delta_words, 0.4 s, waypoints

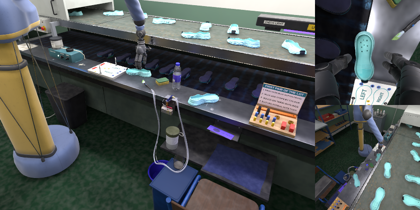R -127 707 1698, 0 100 0, -36 0 -93, 89, tips 0 -56 176, 15 55 178, -15 55 178. Base. Camera 1562, 0 55 83, 100 -1 0

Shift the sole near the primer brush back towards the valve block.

R left 6 down 20 away 21 ccw 3 open 1t500500500i500500500m500500500 B500500500
